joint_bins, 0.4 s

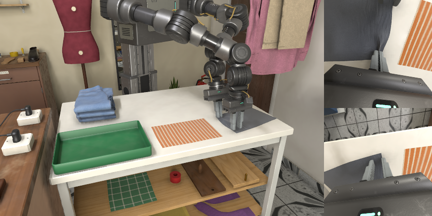R joints 81 -8 -129 37 -57 20 -16, 648 -82 842, 6 0 -100, -32 -95 -2, 22. L joints 82 -7 -120 77 -54 -16 -29, 529 -35 836, 25 -8 -96, -40 -91 -3, 2. Torso joints 812. Base. Camera 1102 -877 1313, -69 60 -41, 67 75 -2

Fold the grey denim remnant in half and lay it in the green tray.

126 125 138 127 122 111 113 70 128 128 128 128 128 128 128 0 127 128 128 128
